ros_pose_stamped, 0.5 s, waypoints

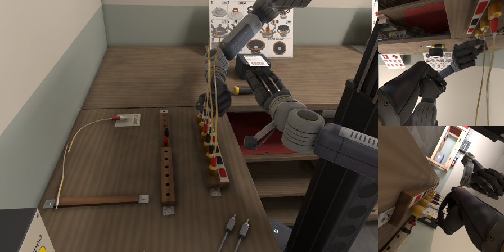R 312 -123 79, 75 60 -26, -63 78 -3, 0, tips 18 37 106, 19 51 108, 7 44 67, -10 42 60, -21 41 54. L 197 -106 196, 34 -82 46, 48 57 66, 0, tips 15 -41 123, 22 -51 126, 4 -50 125, -12 -51 122, -27 -53 109. Base. Camera 466 542 493, -14 -82 -56, -99 15 3
right_pose: {position: {x: 0.3119, y: -0.1229, z: 0.0788}, orientation: {x: -0.274, y: 0.745, z: 0.191, w: 0.577}}
right_gripper: {position: 0.0000}
right_thumb: {thumb_x: 0.0176, thumb_y: 0.0375, thumb_z: 0.1063}
right_index: {index_x: 0.0191, index_y: 0.0514, index_z: 0.1084}
right_middle: {middle_x: 0.0065, middle_y: 0.0439, middle_z: 0.0668}
right_ring: {ring_x: -0.0099, ring_y: 0.0417, ring_z: 0.0597}
right_little: {little_x: -0.0212, little_y: 0.0407, little_z: 0.0542}
left_pose: {position: {x: 0.1969, y: -0.1059, z: 0.1964}, orientation: {x: 0.440, y: 0.274, z: -0.142, w: 0.843}}
left_gripper: {position: 0.0000}
left_thumb: {thumb_x: 0.0146, thumb_y: -0.0413, thumb_z: 0.1235}
left_index: {index_x: 0.0215, index_y: -0.0509, index_z: 0.1257}
left_middle: {middle_x: 0.0045, middle_y: -0.0497, middle_z: 0.1246}
left_ring: {ring_x: -0.0123, ring_y: -0.0511, ring_z: 0.1217}
left_little: {little_x: -0.0274, little_y: -0.0529, little_z: 0.1094}
base: {forward: 0.0000, left: 0.0000, turn_left: 0.000}

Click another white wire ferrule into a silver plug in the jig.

right_pose: {position: {x: 0.3115, y: -0.1228, z: 0.0745}, orientation: {x: -0.274, y: 0.745, z: 0.192, w: 0.577}}
right_gripper: {position: 0.0001}
right_thumb: {thumb_x: 0.0186, thumb_y: 0.0485, thumb_z: 0.1003}
right_index: {index_x: 0.0211, index_y: 0.0413, index_z: 0.1014}
right_middle: {middle_x: 0.0066, middle_y: 0.0437, middle_z: 0.0644}
right_ring: {ring_x: -0.0099, ring_y: 0.0417, ring_z: 0.0587}
right_little: {little_x: -0.0212, little_y: 0.0407, little_z: 0.0523}
left_pose: {position: {x: 0.1967, y: -0.1060, z: 0.1964}, orientation: {x: 0.440, y: 0.274, z: -0.143, w: 0.843}}
left_thumb: {thumb_x: 0.0147, thumb_y: -0.0436, thumb_z: 0.1229}
left_index: {index_x: 0.0207, index_y: -0.0477, index_z: 0.1247}
left_middle: {middle_x: 0.0045, middle_y: -0.0492, middle_z: 0.1244}
left_ring: {ring_x: -0.0123, ring_y: -0.0513, ring_z: 0.1217}
left_little: {little_x: -0.0271, little_y: -0.0530, little_z: 0.1093}
base: {forward: 0.0001, left: 0.0000, turn_left: 0.000}
